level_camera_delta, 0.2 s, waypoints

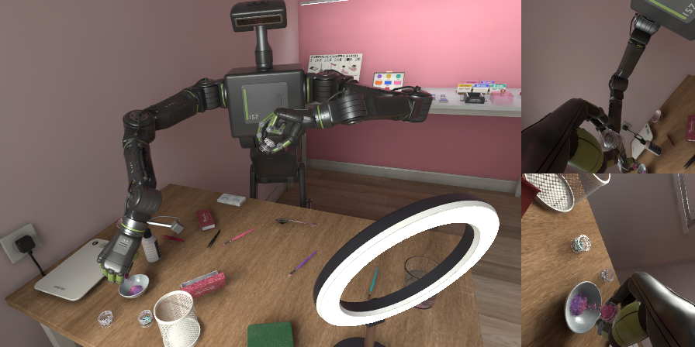R -410 572 593, -41 90 16, -19 9 -98, 2, tips 17 30 123, 17 49 124, 6 46 61, -10 43 56, -22 42 51. L -2 296 765, -68 72 -11, 69 59 -42, 21, tips 14 -28 124, 23 -65 125, 6 -64 125, -10 -43 56, -22 -42 51. Base. Camera 621, -4 45 89, 100 8 0

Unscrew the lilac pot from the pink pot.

R500496500503500515498t501525492i505479489m500499502r500500501l500500500 L500500500500500500485t502477492i498512496m500511495r500500500l501500500 B500500500
